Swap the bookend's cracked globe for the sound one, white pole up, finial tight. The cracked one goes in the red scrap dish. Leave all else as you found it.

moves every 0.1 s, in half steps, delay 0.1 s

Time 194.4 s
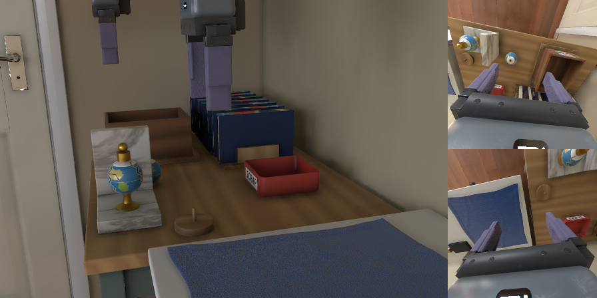C516 R499526396500600500475500597094e428461342 L448518478500600500475500597094e366470440

hold
B501503496
B504510486
B507520473
B511530460
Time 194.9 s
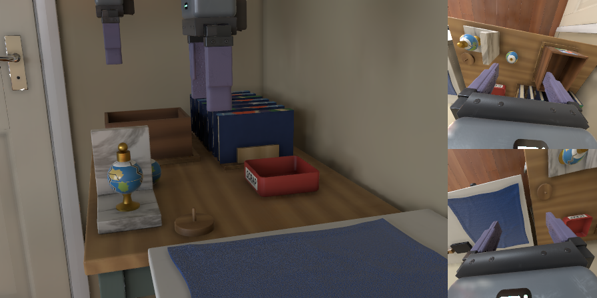C516 R500526395500600500479500598094e427461344 L453518479500600500479500598094e369470445

B515539448
B518545439
B520549433
B521551429
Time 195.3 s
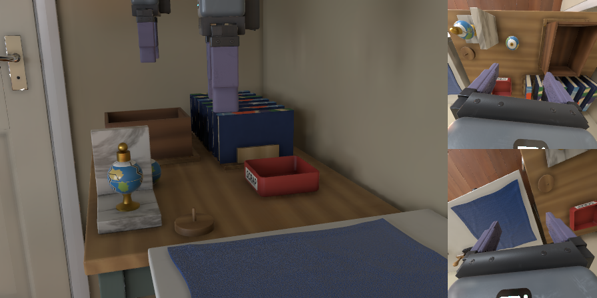C516 R505526392500600500497500600094e423461355 L474518483500600500497500600094e385470465

B521552428
B521551430
B519548435
B517543441
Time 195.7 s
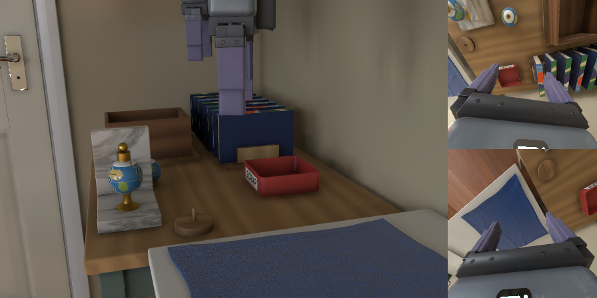C516 R509526388500600500516500599094e421461365 L496518483500600500516500599094e402470480

B514536450
B511527462
B507518475
B503509488
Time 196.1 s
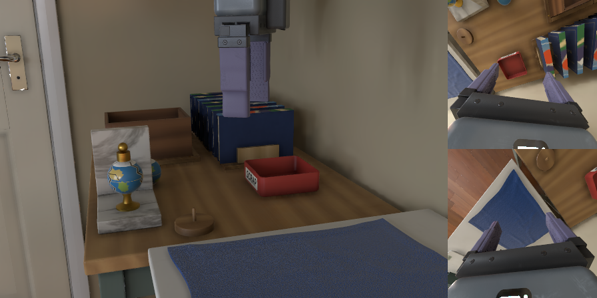C516 R511526384500600500531500595094e422461376 L513518480500600500531500595094e423470492

hold
hold
hold
hold
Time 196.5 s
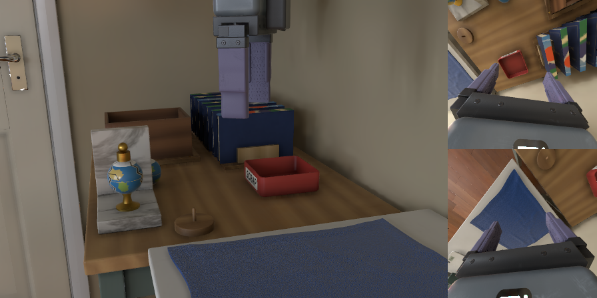C516 R511526384500600500531500595094e421461377 L513518480500600500531500595094e423470492

R489504511500518500496
R474508524500538500488
R457514541500560500500
R446518552500578500480
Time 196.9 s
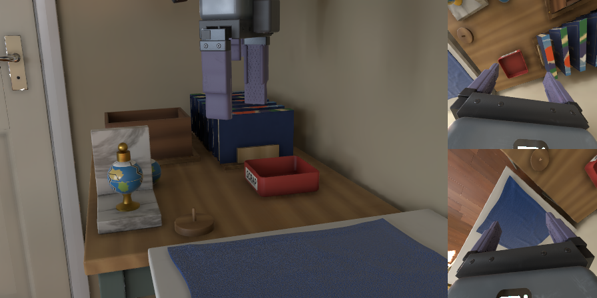C516 R506527389500600500556500583094e416463379 L513518480500600500531500595094e423470492

R437522557500586500500
R435522559500590500484
R435520559500592500500
R437520561500592500491
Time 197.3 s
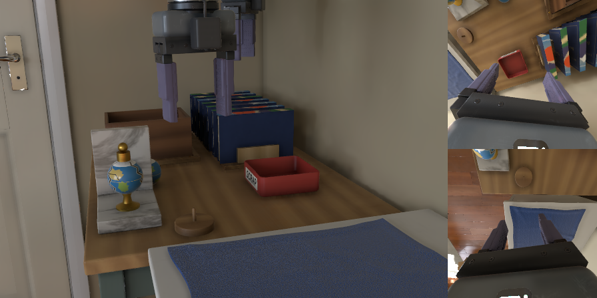C516 R493532400500600500593500536065e407466382 L513518480500600500531500595094e423470492

R437522561500592500500
R437520559500592500491
R437520559500592502500
R442520556500586502500
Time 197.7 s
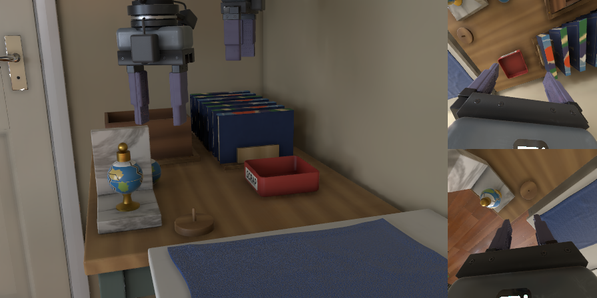C516 R479536414500600500594500465047e398468387 L513518480500600500531500595094e423470492

R465512535500552500500e481500511
Re489504483
R498500496
R500500500500500500492e495504482
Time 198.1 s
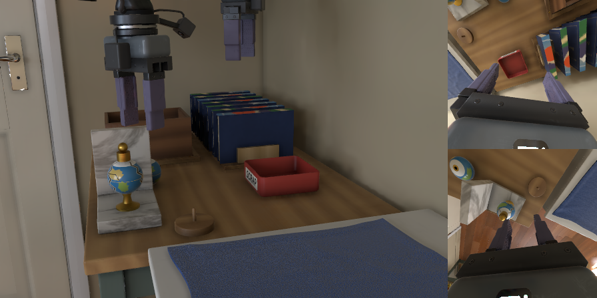C516 R473538420500600500578500437047e394468389 L513518479500600500531500595094e423470492

R481506519500526500500e487504489
R457514537500560500489e479500514
R452516547500566500500e478496530
R465512537500552500500
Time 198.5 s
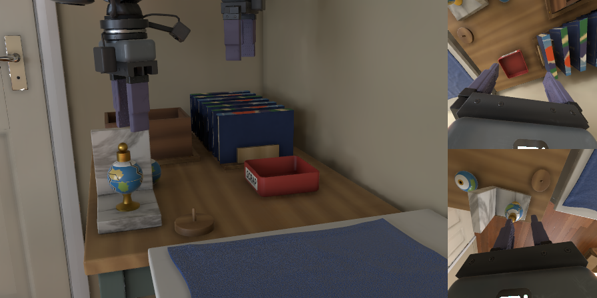C516 R467540426500600500557500417036e391468389 L513518480500600500531500595094e423470492

R481506517500532500500
R492502505
hold
hold
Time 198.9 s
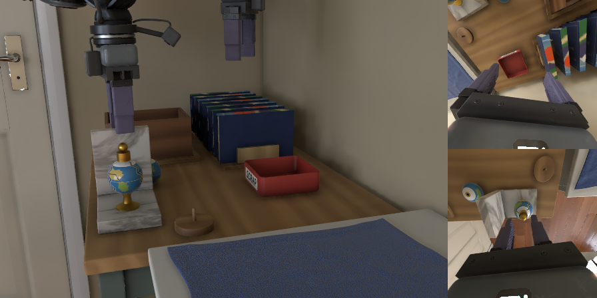C516 R463541429500600500539500408036e389467394 L513518480500600500531500595094e423469492

hold
Re501504484
Re500506474
R500500498e498504474
R500502502e497502482
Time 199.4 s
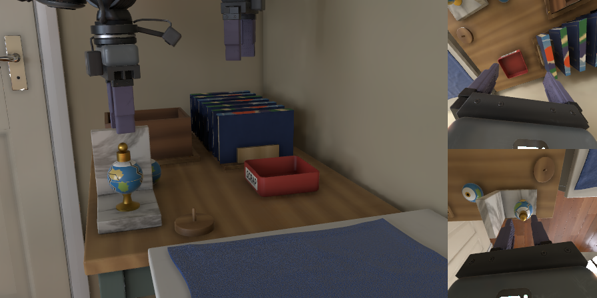C516 R463541429500600500539500408036e389468391 L513518480500600500531500595094e423470492

R498516500e494500502
R498530496
R498538498
R498540498
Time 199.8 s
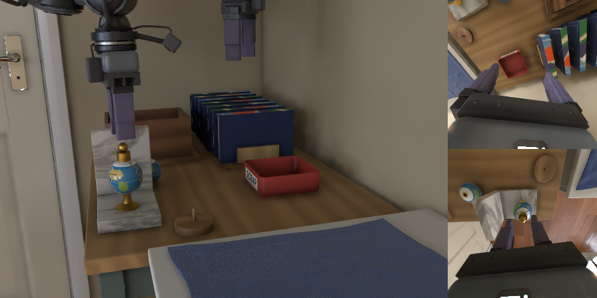C516 R463546429500600500539500408036e388468391 L513518480500600500531500595094e423470492

R500532498
R500522500
R500514500
R498508500e500502496
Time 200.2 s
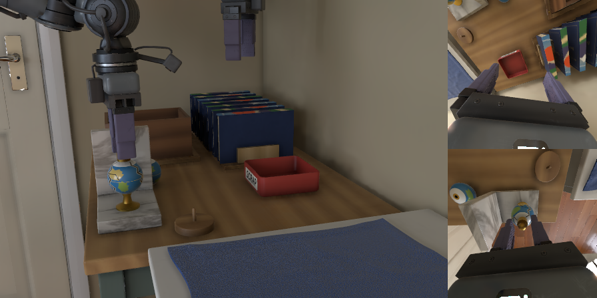C516 R463553429500600500539500408036e388467394 L513518480500600500531500595094e423470492

Re501502492
hold
R502500500
R500500500500500500464
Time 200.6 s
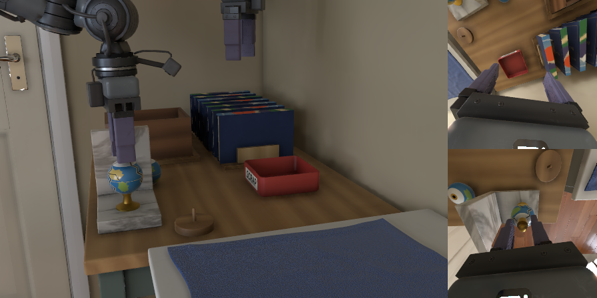C516 R463553429500600500539500408036e388468393 L513518480500600500531500595094e423470492

R500500500
hold
hold
hold
hold
